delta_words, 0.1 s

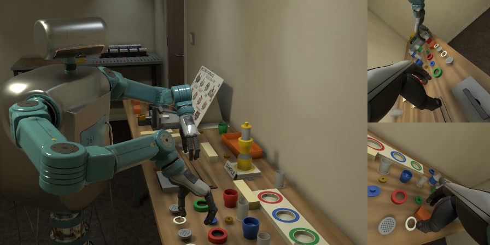R 30 580 908, -2 100 -1, 93 1 -38, 55, tips 15 12 124, 21 82 126, 4 82 126. L 16 556 1278, 3 100 0, -35 1 94, 56, tips 15 -11 124, 21 -82 125, 4 -82 125. Base. Camera 699, 0 32 95, 100 1 0

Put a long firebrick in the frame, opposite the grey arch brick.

R right 15 down 18 near 42 cw 2 tipright 1 open 1t500500500i500500500m500500500 L right 21 down 5 near 4 ccw 10t500501500i500500500m500500500
